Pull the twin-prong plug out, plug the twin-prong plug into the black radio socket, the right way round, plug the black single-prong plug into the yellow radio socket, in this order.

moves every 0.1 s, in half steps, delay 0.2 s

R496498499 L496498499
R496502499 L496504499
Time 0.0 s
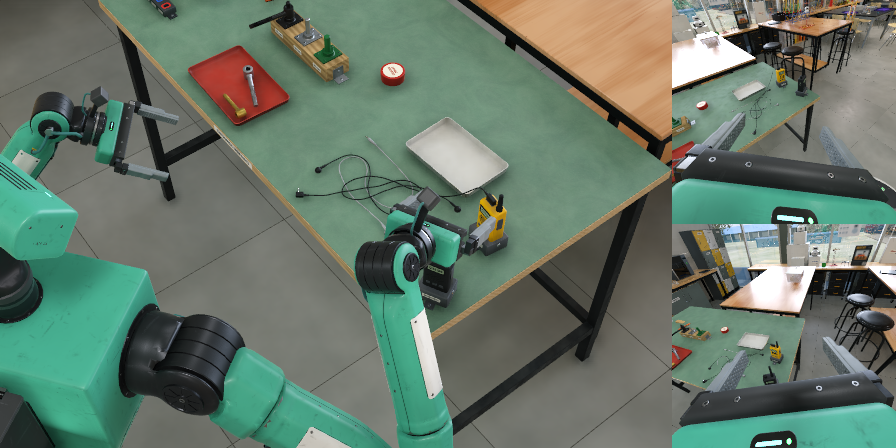C552 R537783478553537576583491446110e522839385 L413814543591542502491524403110e301856516

R497514497e500516500 L499516497e502518501
R497532497e500534500 L499532497e502534501
R498546499e498546499 L498544499e501544498
R498548499e494548498 L496548499e497546495
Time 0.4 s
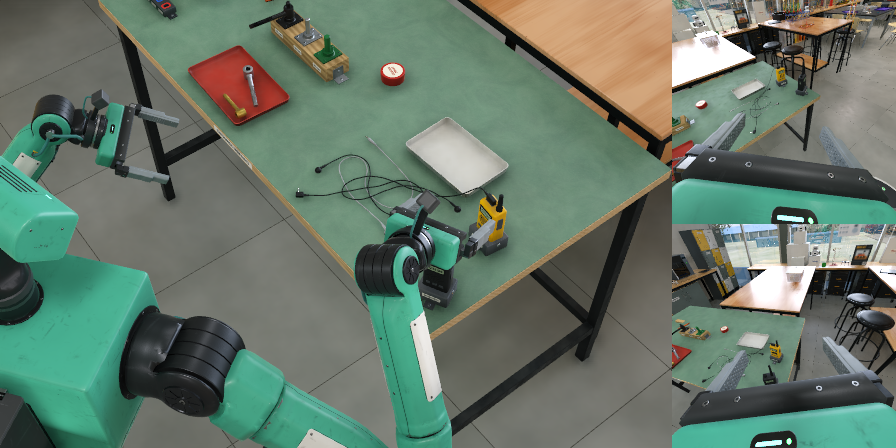C552 R537786478553537576583491446110e521841385 L413817543591542502491524403110e301858516

R497542497e496544499 L496544499e497544497
R495536496e502538501 L497538497e500540500
R496538499e502538501 L497538497e502540501
R498534499e504534501 L498534499e501538503
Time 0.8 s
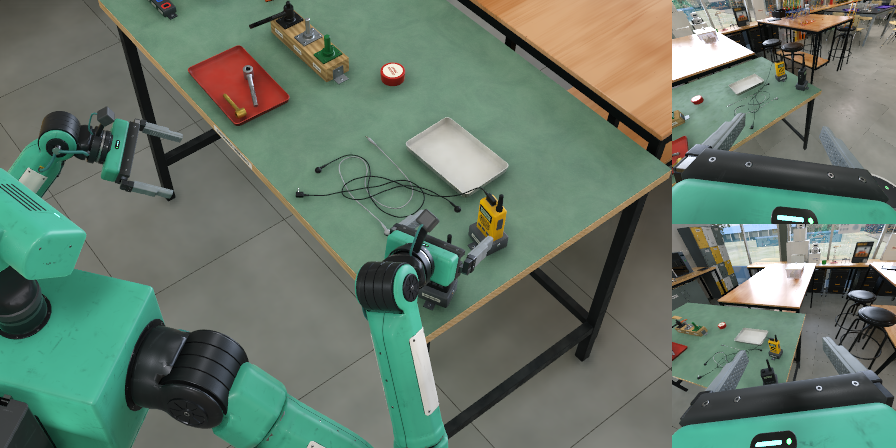C552 R538796478553537576583491446110e520851385 L413827543591542502491524403110e301867515

R496524499e509524503 L498524499e506534508
Re509510503 Le504518508
L497500497
R497496497
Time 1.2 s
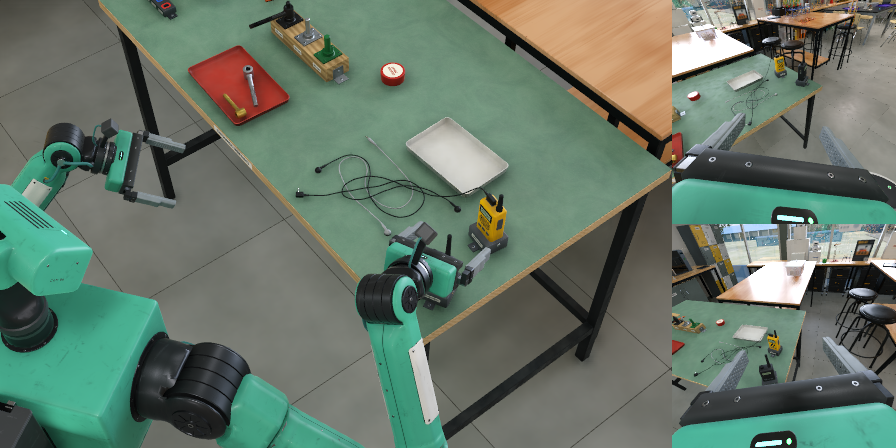C552 R537803478553537576584491446110e521859385 L413834543591542502491524403110e301876516

hold
hold
hold
R498498499 L498500499
R499494497499500496500
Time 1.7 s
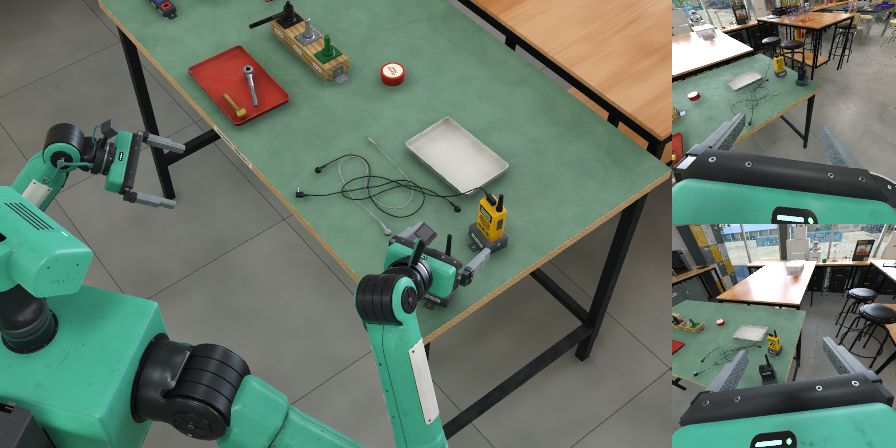C552 R537803478553537576583491446110e522859385 L413834543591542502491524403110e301876516

R499492497498498493500e502502507
R499490496499498491500e500506513
R501486496497498489500e501506515
R501484496494496485500e502506520
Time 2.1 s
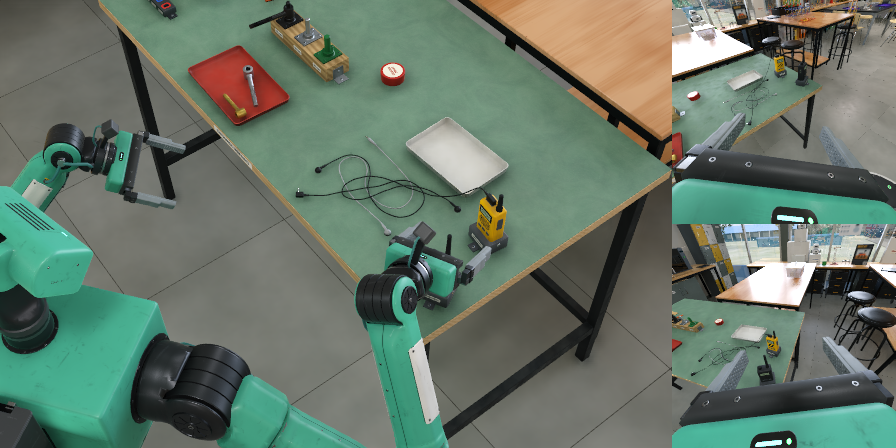C552 R538802478554536576584488446110e522859386 L413834543591542502491524403110e301876516

R503480497495496484500e501506522
R504478495494496479500e502508526
R504476495493496477500e503508530
R504474495492496474500e501508534
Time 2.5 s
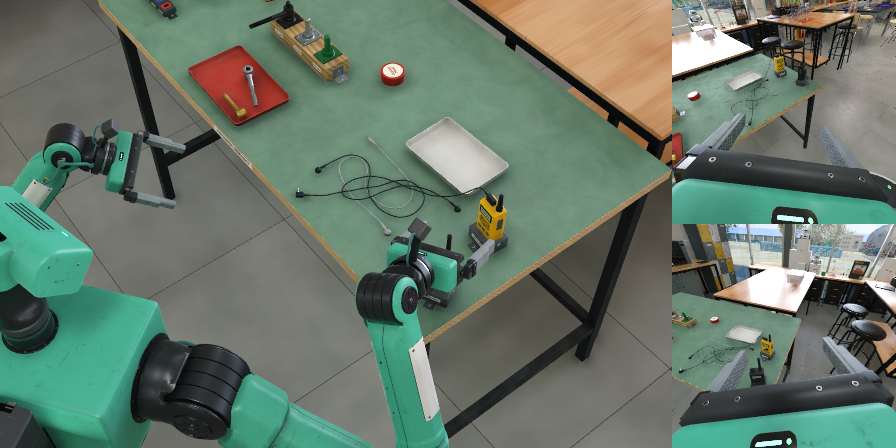C552 R539799477556532576583477449110e522861390 L413834543591542502491524403110e301876516

R504470493491496472500e500508538
R504468493489494471500e503506543
R504464493487494468500e503504547
R504462493488496466500e503504549
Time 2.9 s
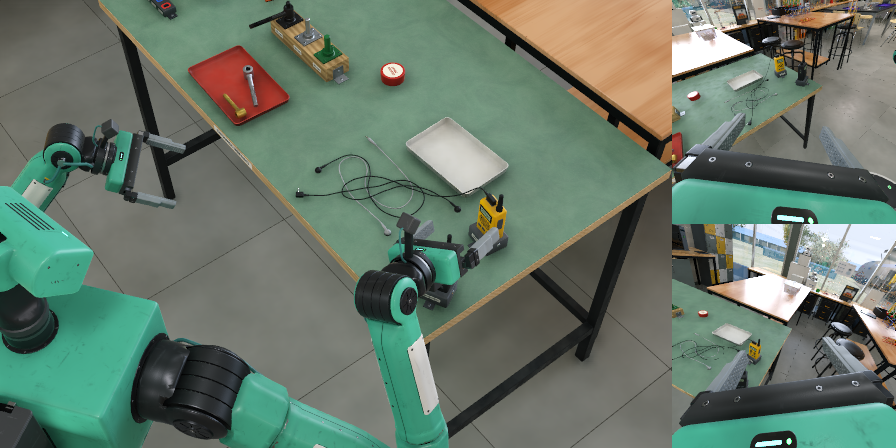C552 R540793476559526576578457454110e522863397 L413834543591542502491524403110e301876516

R503462492487496464500e501502553
R501458490485498461500e502500558
R501456490484498461500e503496562
R499454489484498461500e501494568
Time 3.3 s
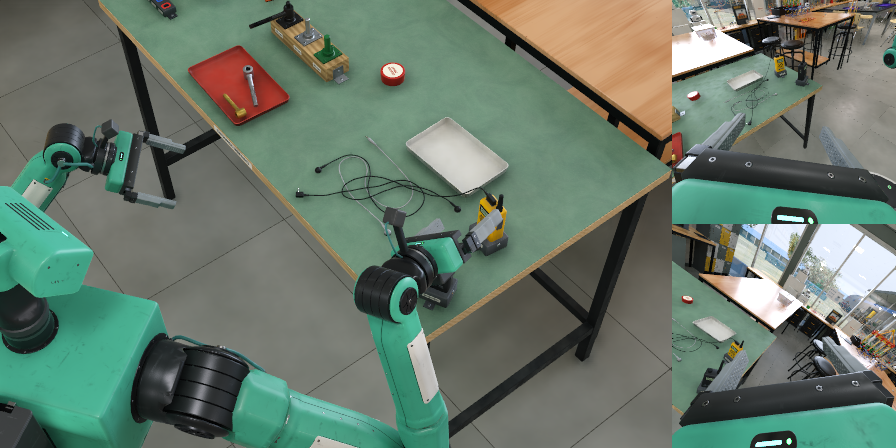C552 R542786475562518576565433463110e523864408 L413834543591542502491524403110e301876516

R498454487485496461500e496496577
R495452484493492464500e487500589
R491456482501488466500e472508602
R485460480511486468500e456512618
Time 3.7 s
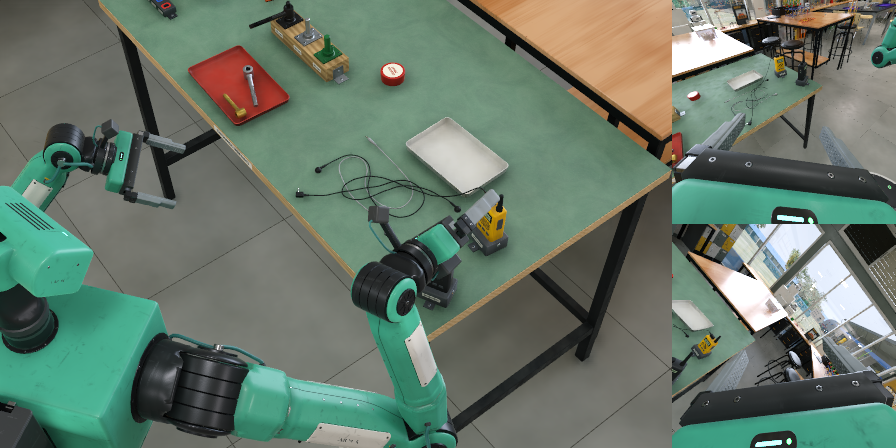C552 R542776473564509576543414473110e523862423 L413834543591542502491524403110e301876516

R484466480516486472500e446508625 L496498499
R483470482520486473500e439496627
R482470485521488469500e432484627
R478470489523490468500e423472630
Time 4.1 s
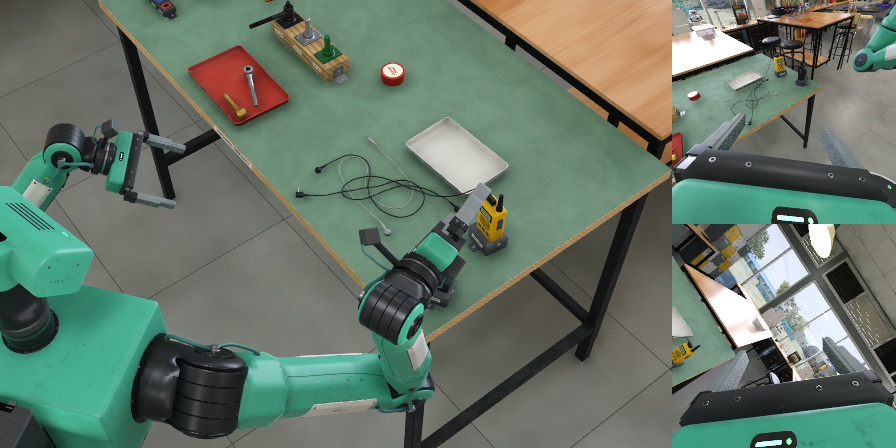C552 R540768469555488583525408470110e515864447 L413834543591542502491524403110e301876516

R476470490523492468500e420458625
R473468493526494466500e413444621
R475462498532494468500e408436611
R487448502545492473500e399432601
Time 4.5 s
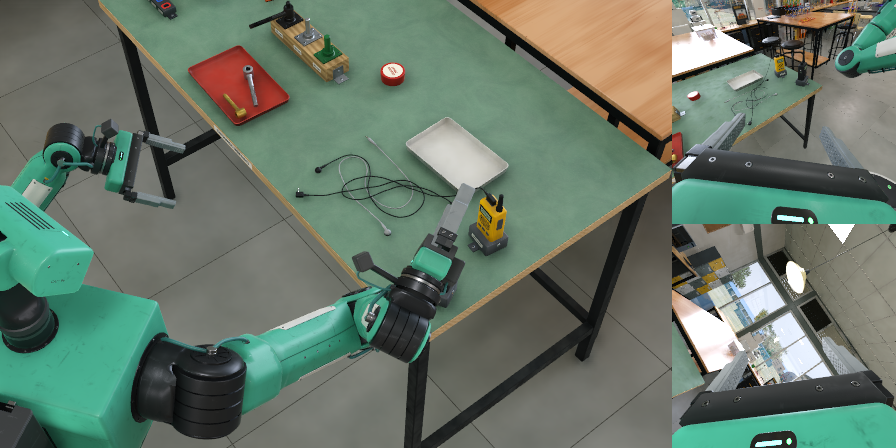C552 R536763467542461582506411455110e500857475 L413834543591542502491524403110e301876516

R509436503563488481500e394440585
R532436500574482493500e405450563
R552452496575480508500e420464543
R570472494574478518500e433476530
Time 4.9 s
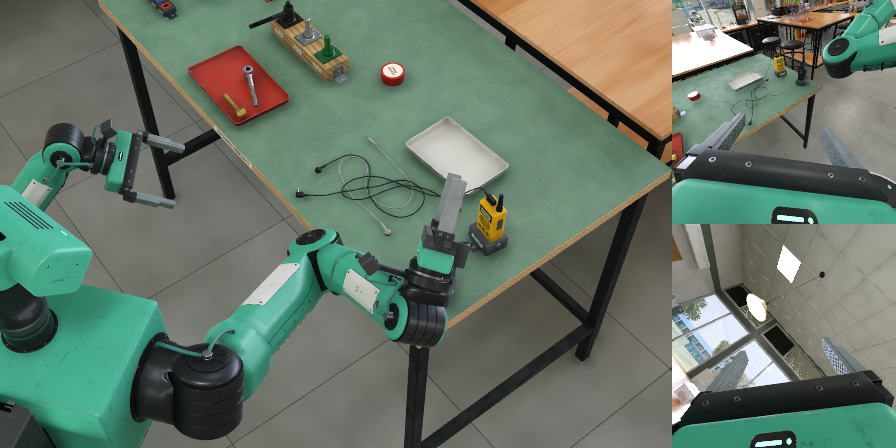C552 R535751468527426562496435424110e480843497 L412834543591542502491524403110e301876516

R580492499569476527500e445486520
R590512509565474534500e450488517
R595534519563474540500e451488515
R594552533557474544500e451488513
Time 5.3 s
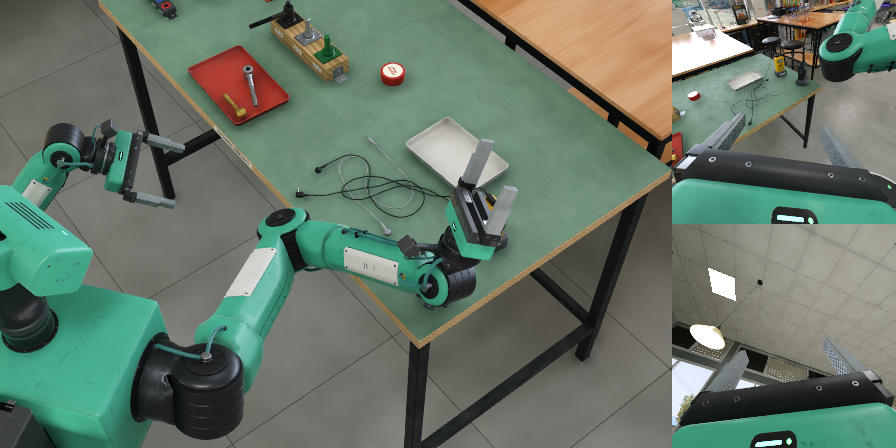C552 R551746468532408521517484403110e466836504 L413834543591542502491524403110e301876516

R593566550552472547500e456488511
R588582565549470550500e459488510
R580596583543470554500e457488509
R566602598537470554500e460488508
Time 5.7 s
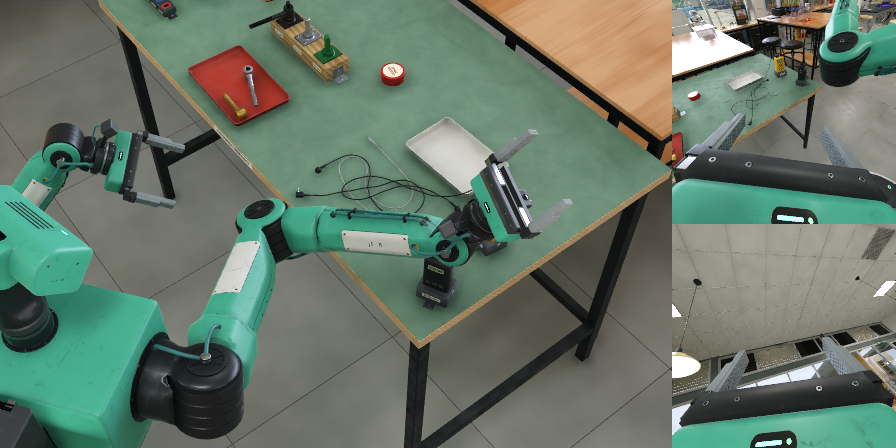C552 R572759477560420493534533412110e456833507 L412834543591542502491524403110e301876516

R552608610534470556500e462488506
R537610618530470554500e466488506
R520608625525470552500e469488504
R503604623519470551500
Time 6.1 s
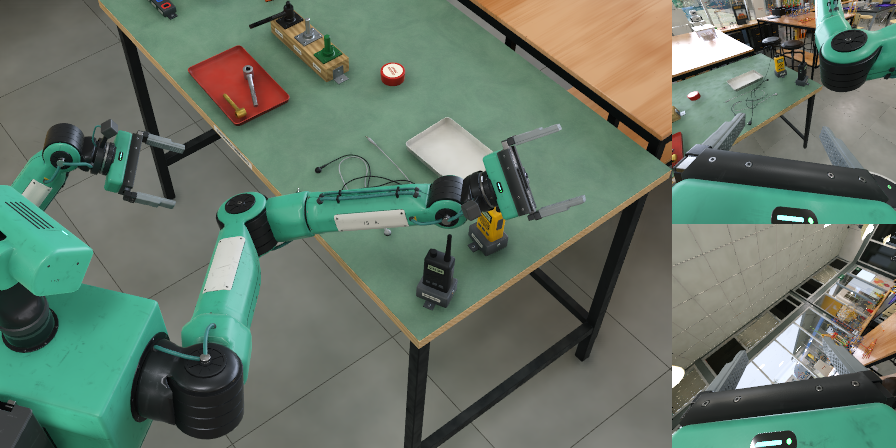C552 R585781500588453492531568434110e448831509 L412834543591542502491524403110e301876516

R489598621518470548500
R480590609515474545500
R473576594512476540500
R469562574510480535500
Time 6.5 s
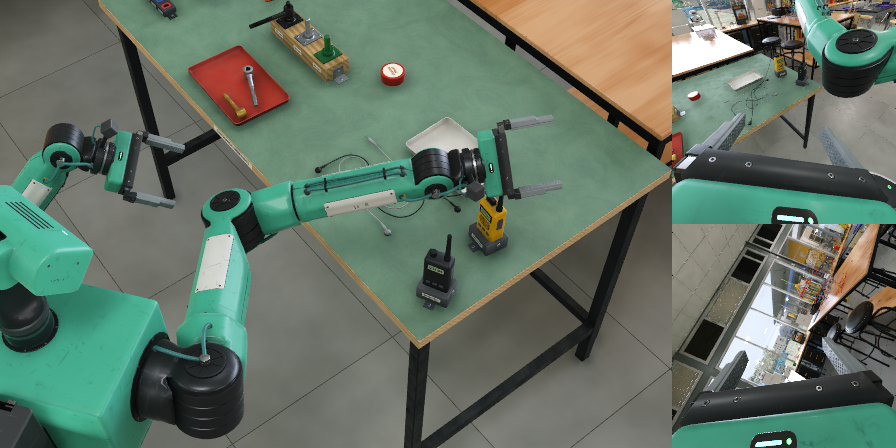C552 R586804527599487508515586451110e441829509 L412834543591542502491524403110e301876516

R472550554506484532500
R474538540508488528500
R478530528507492523500
R480522521504494518500
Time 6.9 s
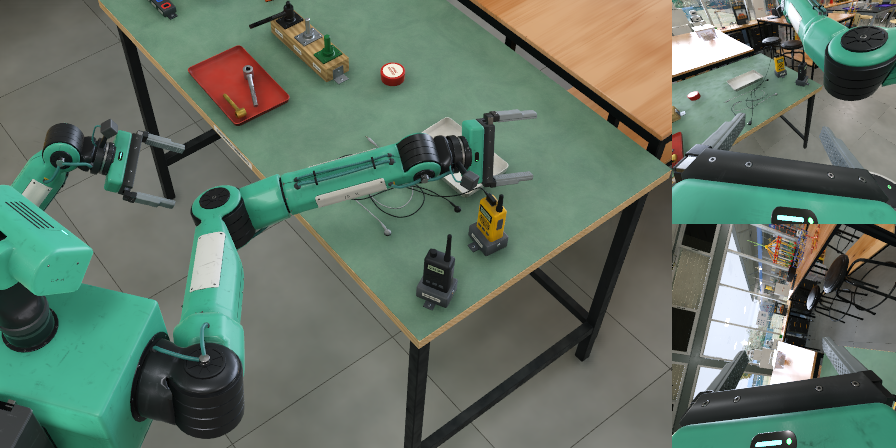C552 R579817543597511522499591458110e437827510 L412834543591542502491524403110e301876516

R484516516504494514500
R488512511503496511500
R492508504500496506500
R496502499501498504500
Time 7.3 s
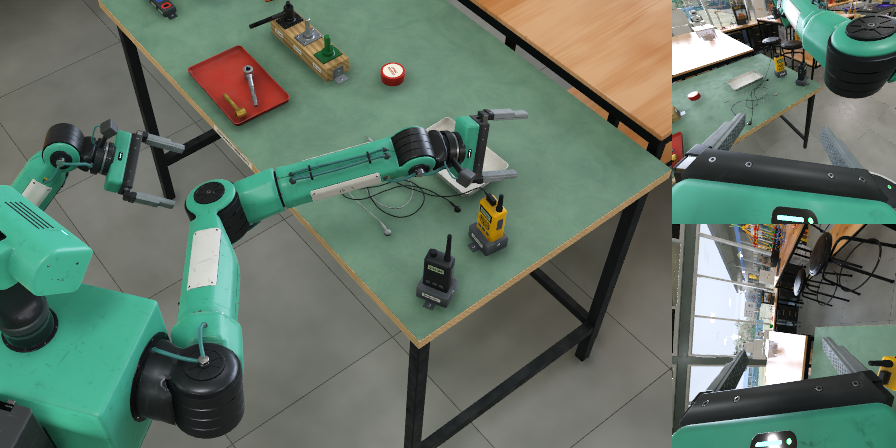C552 R575822549594523527489592461110e434824510 L412834543591542502491524403110e301876516

hold
R501498498500500500500
hold
hold
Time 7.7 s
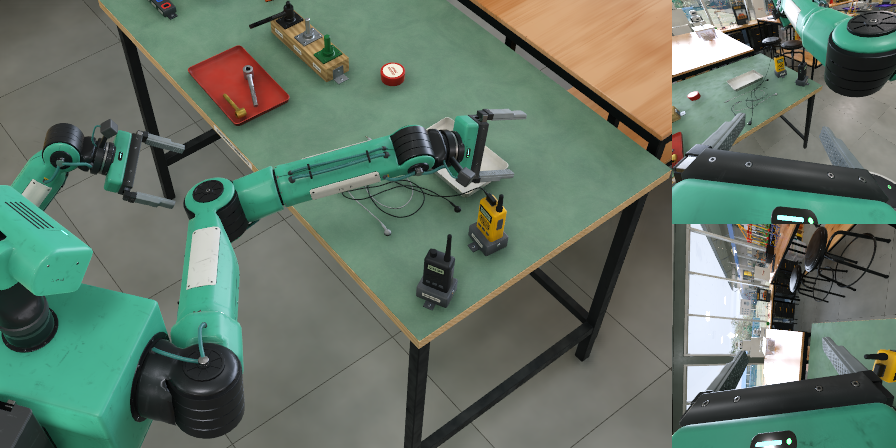C552 R574823549593525528487591461110e434822510 L412834543591542502491524403110e301876516

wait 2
R501498492
R499496491
hold
R499498497
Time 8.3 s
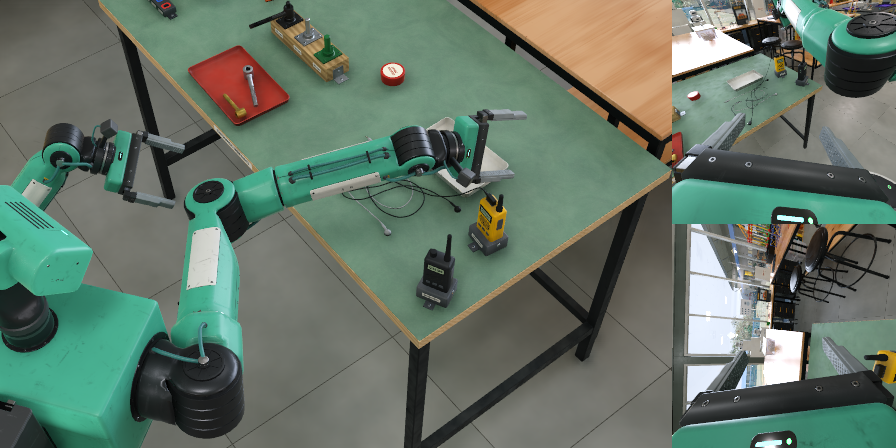C552 R575823549593525528487591461110e434823510 L412834543591542502491524403110e301876516

hold
R501500496500500500492
R501506498497502509500
R498516499494502523487
R496522501492504537500
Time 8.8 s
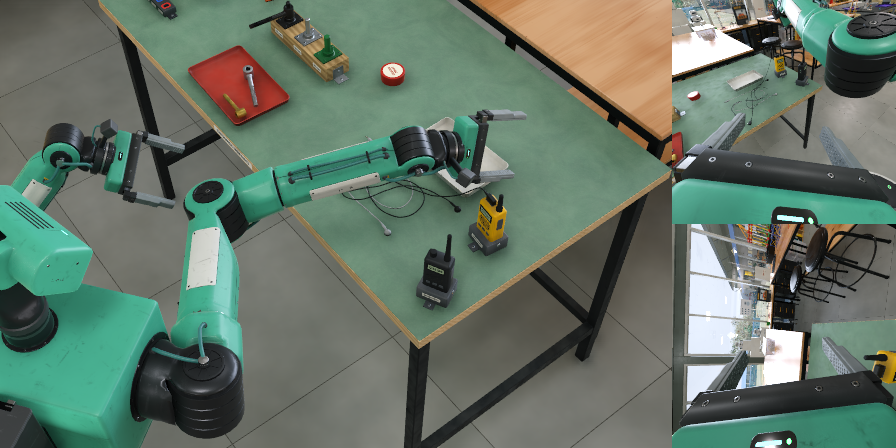C552 R575823549593525528487591461102e434823510 L412834543591542502491524403110e301876516

R493532502491506547486
R492534504489506553500
R492538504488506555486
R491536503488506555500
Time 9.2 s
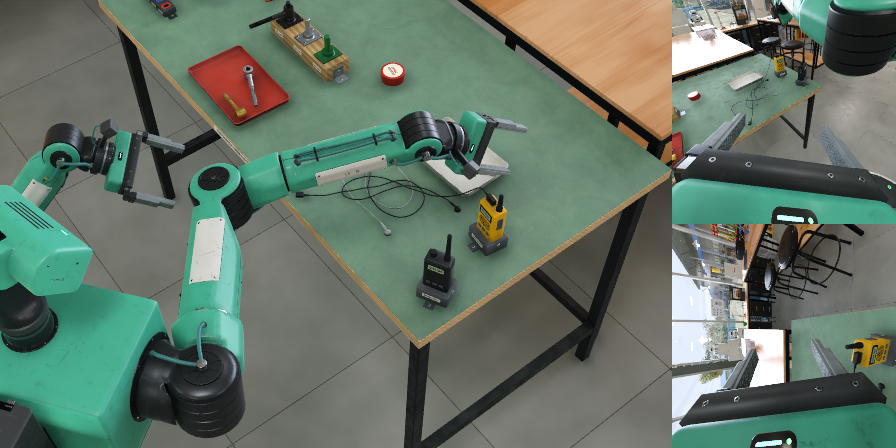C552 R574828550584549524464583457075e438813512 L412834543591542502491524403110e301876516

R489534503488504555486
R489530503488504555500
R488530504489506553486
R488532504489506553500
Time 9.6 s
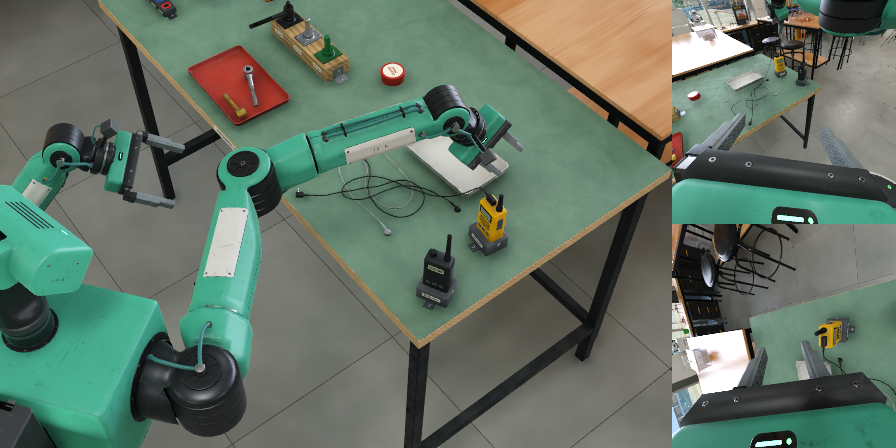C552 R572837551557581514432556452047e453803511 L412834543591542502491524403110e301876516

R486536504489504551500
R488546504492502544500
R489556507492502535500
R492556506496502526500
